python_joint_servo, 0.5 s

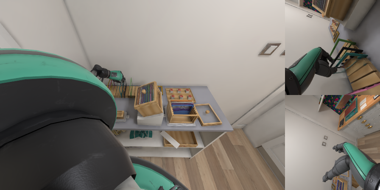R joints -2 39 48 122 -93 69 -98, 418 -383 556, 52 86 3, 82 -48 -32, 96, tips 15 -12 123, 21 106 124, 4 106 125, -13 107 122, -28 104 102. L joints 1 44 33 57 84 -63 -114, 405 652 127, 44 30 -85, -69 71 -11, 4, tips 15 -33 125, 16 -61 125, 7 -43 74, -10 -40 66, -22 -39 59. Torso joints 450. Base. Head 45 46. Camera 57 57 670, 49 49 -72, 71 -71 0
right.servo_j([-0.038, 0.686, 0.838, 2.134, -1.621, 1.213, -1.702])
right.gripper.move(0.096)
right.move_thumb(0.015, -0.012, 0.123)
right.move_index(0.021, 0.106, 0.124)
right.move_middle(0.004, 0.106, 0.125)
right.move_ring(-0.013, 0.107, 0.122)
right.move_little(-0.028, 0.104, 0.102)
left.servo_j([0.013, 0.765, 0.572, 0.994, 1.474, -1.101, -1.992])
left.gripper.move(0.004)
left.move_thumb(0.015, -0.033, 0.125)
left.move_index(0.016, -0.061, 0.125)
left.move_middle(0.007, -0.043, 0.074)
left.move_ring(-0.010, -0.040, 0.066)
left.move_little(-0.022, -0.039, 0.059)
torso.move(0.450)
base.move(0.000, 0.000, 0.000)
head.move(0.786, 0.809)

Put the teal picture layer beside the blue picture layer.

left.servo_j([0.028, 0.758, 0.564, 0.963, 1.474, -1.094, -2.018])
left.move_index(0.015, -0.061, 0.125)
left.move_middle(0.007, -0.044, 0.074)
left.move_ring(-0.010, -0.040, 0.065)
left.move_little(-0.021, -0.039, 0.059)
head.move(0.785, 0.808)
